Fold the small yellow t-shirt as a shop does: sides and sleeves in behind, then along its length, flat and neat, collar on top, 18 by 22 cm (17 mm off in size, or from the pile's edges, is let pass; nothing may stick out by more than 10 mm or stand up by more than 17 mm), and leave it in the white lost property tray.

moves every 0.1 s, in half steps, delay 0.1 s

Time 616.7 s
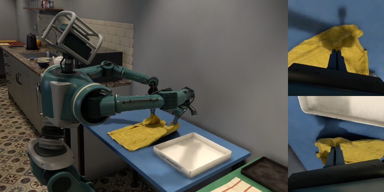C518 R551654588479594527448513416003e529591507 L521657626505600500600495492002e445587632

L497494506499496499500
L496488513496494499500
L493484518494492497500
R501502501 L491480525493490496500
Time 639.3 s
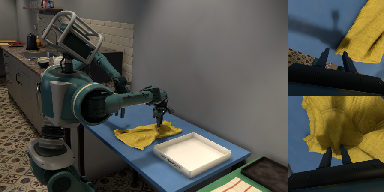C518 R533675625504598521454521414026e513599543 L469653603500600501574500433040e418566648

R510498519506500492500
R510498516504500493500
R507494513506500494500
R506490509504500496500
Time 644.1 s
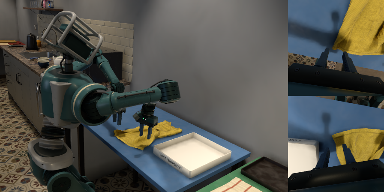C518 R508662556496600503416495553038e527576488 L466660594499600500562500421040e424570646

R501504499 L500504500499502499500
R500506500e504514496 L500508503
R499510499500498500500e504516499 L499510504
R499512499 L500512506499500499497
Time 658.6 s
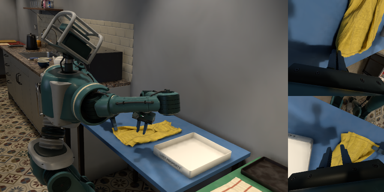C518 R504655554489598516406484532028e527583475 L465676601534583456539445427002e390596663

R538496479513470502500
R536496482513472502500
R528498486510478502500
R524498490508482500500
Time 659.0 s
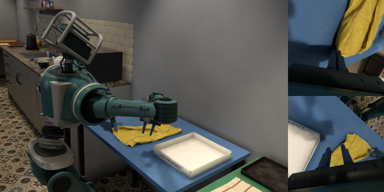C518 R511654549483596523402481510030e523587464 L465676601534583456539445427002e390595663

R516498493506488500500
R510500496503492500500
R504500499
hold
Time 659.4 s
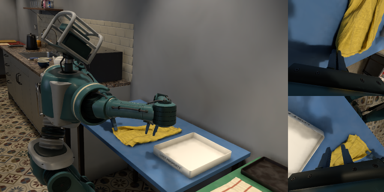C518 R514654548481595524402480502030e522588461 L465676601534583456539445427002e390595663

hold
hold
L501500499501500501500
L501498499503500503500
L501496499504500504500
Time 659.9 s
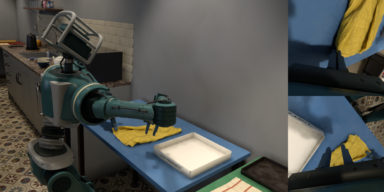C518 R514653548481595524402480502030e522588461 L465676601534583456540445426002e391595663

L500494497507500504500
L501492496508500506500
L502490493510500507500
L503488492511500511500
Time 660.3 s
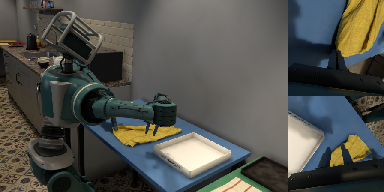C518 R514653548481595524402480502030e522588461 L465674600530587461542451424002e394593662

L503486492514500511500
L503486492515498513500
L504486490517498512500
L504486487518500513500
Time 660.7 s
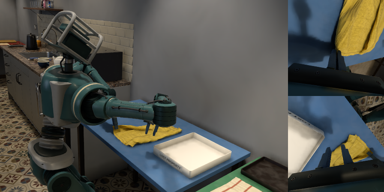C518 R514653548481595524402480502030e522588461 L465671598523593470546462420002e401589661

L504486487518500516500
L506484486520498517500
L507482485522496517500
L506484483522496517500
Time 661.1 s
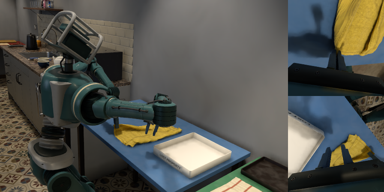C518 R514653548481595524402480502030e522588461 L466668595513598483550479416002e412583656

L507484482522498517500
L509486480522498517500
L509490480521496516500
L510496479521496516500e563480441
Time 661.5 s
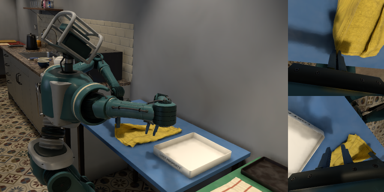C518 R514653548481595524402480502030e522588461 L468665591500600499553499415002e426578648

L510500476521496516500e562486440
L510502476521496516500
L512502478521498516500
L510504479520498514500
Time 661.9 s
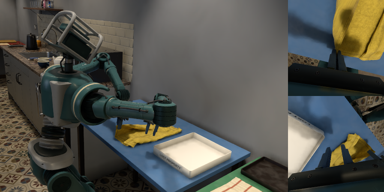C518 R514653548481595524402480502030e522588461 L470665587489598514555518418002e438575636

L509506480517498512500
L507514485517498512500
L506522486515498510500
L507526487514498509500
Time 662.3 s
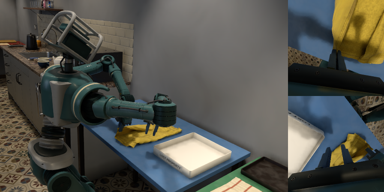C518 R514653548481595524402480502030e522588461 L472668583480594526554533422002e447577625

L506522489513498507500
L504520490508498506500
L506520492507498504500
L504518496506498503500
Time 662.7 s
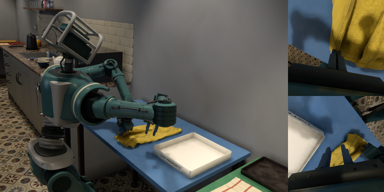C518 R514653548481595524402480502030e522588461 L473672580474591533553541426002e453582617

L501512496504498501500e506520494
hold
L500502500
hold
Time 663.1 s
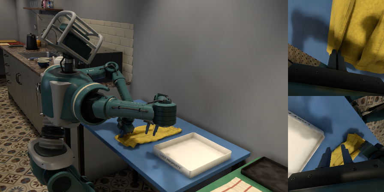C518 R514653548481595524402480502030e522588461 L473674580473590535553544428002e454585615

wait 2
L500500497499500499500
L501502496497500497510
L500500497497500497500
L497498503496500499513
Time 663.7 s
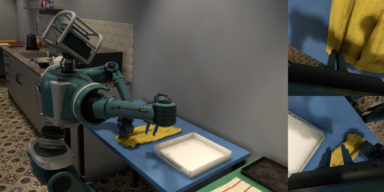C518 R514653548481595524402480502030e522588461 L473675579474591533554542427010e454585615

L497496503494500497500
L500498500492500494500
L507502493489500491500
L511504486486500489500
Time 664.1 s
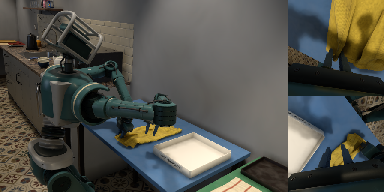C518 R514653548481595524402480502030e522588461 L473674580477593529555537425018e452584618

L513504482485500487500
L514504480482500487500
L516504479480500486500
L514502480480500486500
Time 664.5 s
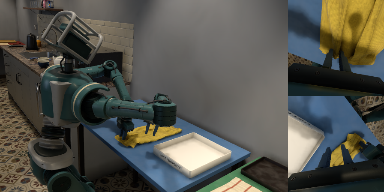C518 R514653548481595524402480502030e522588461 L476675576486597518558523422018e451585622

L512496483482500487500
L509492489485500487503
L504490496490500493500
L501488499496500496504
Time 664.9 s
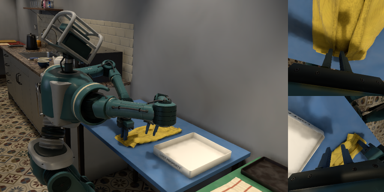C518 R514653548481595524402480502030e522588461 L478674573495600506559507420021e448585627

L503482500497500497500
L504474501497500497505
L506470503494500497500
L508470503494500497511
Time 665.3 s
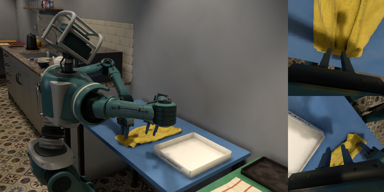C518 R514653548481595524402480502030e522588461 L479670573497600503559504420030e446583629

L515474507
L522478514499500499514
L532480522
L541482527499500499516
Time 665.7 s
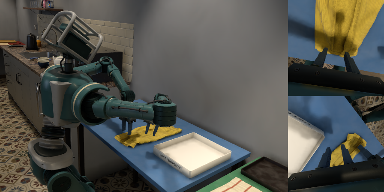C518 R514653548481595524402480502030e522588461 L483664575499600501559501420052e444581631

L548486529
L550492532499500499515
L548496532
L543500530500500500512
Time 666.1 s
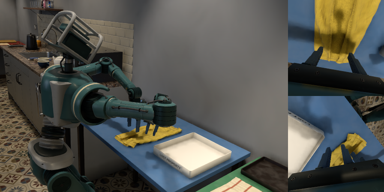C518 R514653548481595524402480502030e522588461 L492662581500600500559500420076e443581632

L541506527500500500500
L538510525500500500509
L534512523
L531512520501500499504
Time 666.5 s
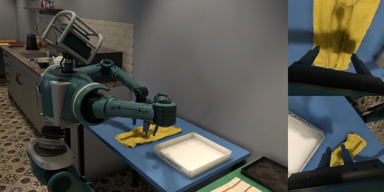C518 R514653548481595524402480502030e522588461 L501663587499600500559500420094e444584632

L525514517
L520514514500500500500
L515510510
L510506507
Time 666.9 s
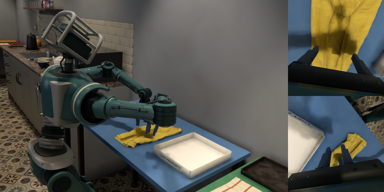C518 R514653548481595524402480502030e522588461 L506665590499600500559500420098e446588630

hold
L501502501500500500503
L500500500
hold
hold
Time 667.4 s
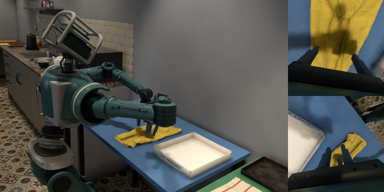C518 R514653548481595524402480502030e522588461 L507666591499600500560500420098e446589630

L500500500500500500503
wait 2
L501502501
L506506503
L507512504
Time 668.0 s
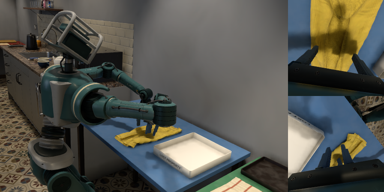C518 R514653548481595524402480502030e522588461 L507666591499600500560500420101e446589630

L508516506501500499503
L507518507
L508522506500500500500
L507526504
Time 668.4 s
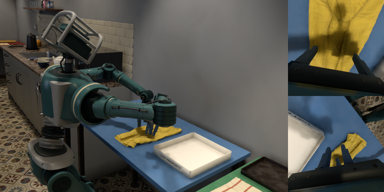C518 R514653548481595524402480502030e522588461 L508669592500600500560500420104e447591629

L506526503
L503522503
L501520501
L501516501
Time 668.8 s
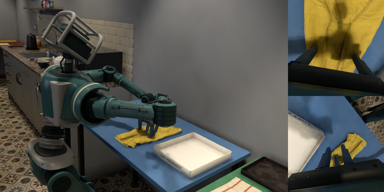C518 R514653548481595524402480502030e522588461 L510674593499600500560500420104e448594628

L501512501
hold
hold
hold
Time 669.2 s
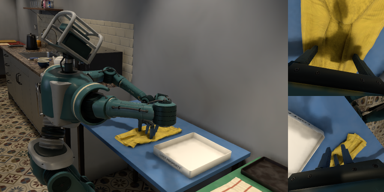C518 R514653548481595524402480502030e522588461 L510677593500600500560500420104e448596628

hold
L500500500500500500494
hold
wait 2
L500500500500500500494
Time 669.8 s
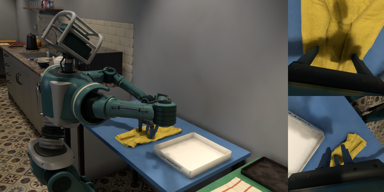C518 R514653548481595524402480502030e522588461 L510677593500600500560500420098e448596628

hold
hold
hold
L499500501500500500494
hold
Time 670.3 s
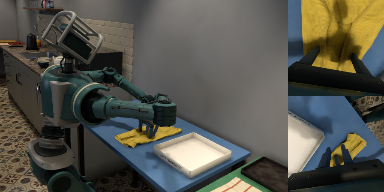C518 R514653548481595524402480502030e522588461 L510677593500600500560500420092e448596628

L500500500
hold
L500500500500500500494
hold
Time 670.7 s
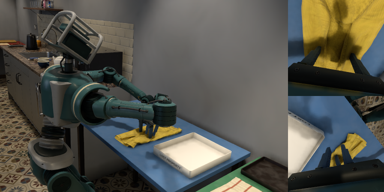C518 R514653548481595524402480502030e522588461 L510677593500600500560500420082e448596628

hold
hold
L500500500500500500494
hold
hold
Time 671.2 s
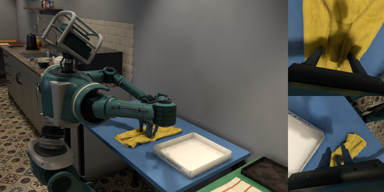C518 R514653548481595524402480502030e522588461 L510676593500600500560500420074e448596628

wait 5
L500502500500500500493
hold
hold
hold
hold
L500498500
hold
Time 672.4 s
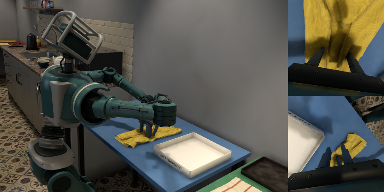C518 R514653548481595524402480502030e522588461 L510677593500600500560500420067e448596628

hold
hold
L500500500
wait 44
L500498500
L500488500
L500482500
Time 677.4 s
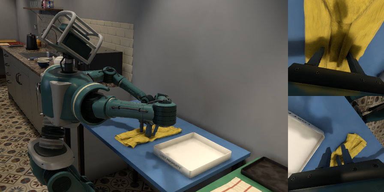C518 R514653548481595524402480502030e522588461 L510676593500600500559500420067e448595628

hold
hold
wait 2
R504502504500498497500 L500494500500498500500
R510502507500496497500 L500488503500494500497
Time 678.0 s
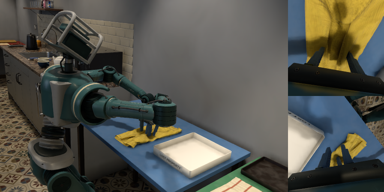C518 R514653548481595524402480502030e522588461 L510674593500600500560500420067e448594628

R517502514500494497500 L501480504500490500500
R522502520497492497500 L500474506500488500496
R527504527497490494500 L498470507500484500500
R529506530496488493497 L501470510500480500497
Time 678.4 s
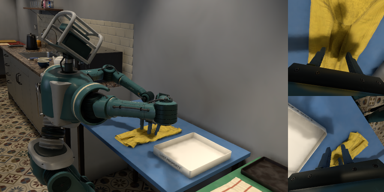C518 R518654551482596523402482498030e524588464 L510670594500600500564500423060e447592629

R528506531499488493500 L501476513500476500500
R524506530499488493500e511490537 L500486514500474500496
R522506529497488494500 L498490516500472500500
R521504530497486494500 L498490518500468500495
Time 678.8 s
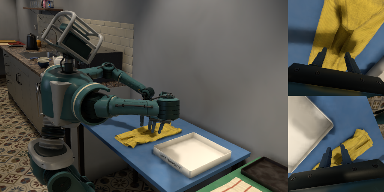C518 R523655557485597520401486490027e526587473 L510665596500600500576500435053e446589630

R519506531497486494500 L498490521500466500500e494484506
R519506531497484494496 L498492521501464501496
R519506531496484493500 L498492524501462501500
R515506530496484493500 L500492525500462500495
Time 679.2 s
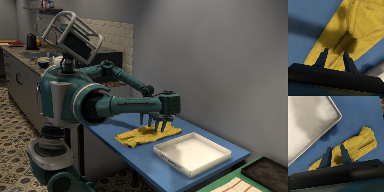C518 R527656564486598516403490479022e528586482 L509663600500600500589500455044e445586632

R512506530497484491500 L500494525500460500500
R512508530499484493497 L500494525500460500495
R514508528497484494500 L501496527501460499500
R514508531496484493500 L502496525501460499496
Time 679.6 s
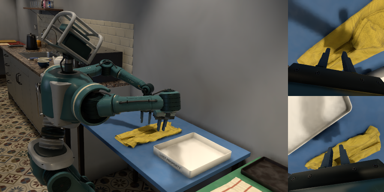C518 R530658570490599512405494468020e529586490 L509662606499600500598500482034e443585634

R512508533496484493500 L502498525500460500500
R512510533496484493497e498496544 L504500524500462500495
R514512531496484493500 L505502523500462500500
R512514533496486493500 L508504523500462500495
